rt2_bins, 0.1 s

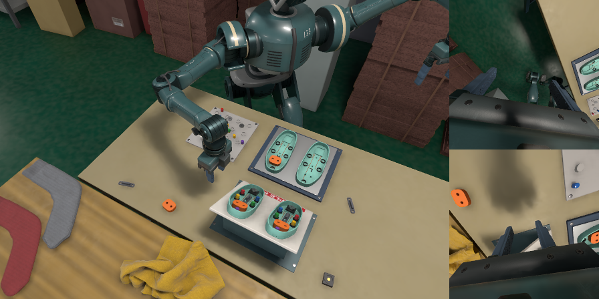R 498 -406 90, -1 0 -100, -61 79 0, 46. L 471 342 271, -1 -1 -100, 0 -100 1, 110. Base. Camera 1048 -539 897, -61 18 -77, 29 96 -1

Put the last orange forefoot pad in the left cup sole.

0 131 106 128 128 127 125 149 128 128 128 128 128 128 0 128 128 128
